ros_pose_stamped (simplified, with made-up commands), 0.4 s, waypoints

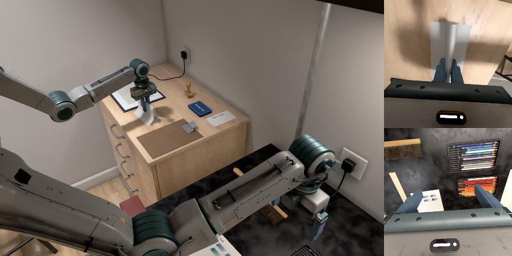R 685 -464 160, 0 0 -100, 0 -100 0, 110. L 658 390 45, 0 0 -100, -100 -9 0, 10. Camera 275 -703 769, 40 69 -60, 85 -53 -5
right_pose: {position: {x: 0.6845, y: -0.4640, z: 0.1600}, orientation: {x: 1.000, y: 0.000, z: -0.001, w: 0.000}}
right_gripper: {position: 0.1100}
left_pose: {position: {x: 0.6578, y: 0.3903, z: 0.0450}, orientation: {x: -0.740, y: 0.673, z: -0.001, w: 0.000}}
left_gripper: {position: 0.0101}

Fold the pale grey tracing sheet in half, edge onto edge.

right_pose: {position: {x: 0.6846, y: -0.4636, z: 0.1604}, orientation: {x: 1.000, y: 0.000, z: -0.001, w: 0.000}}
left_pose: {position: {x: 0.6578, y: 0.3903, z: 0.0730}, orientation: {x: -0.739, y: 0.674, z: 0.000, w: -0.002}}
left_gripper: {position: 0.0030}
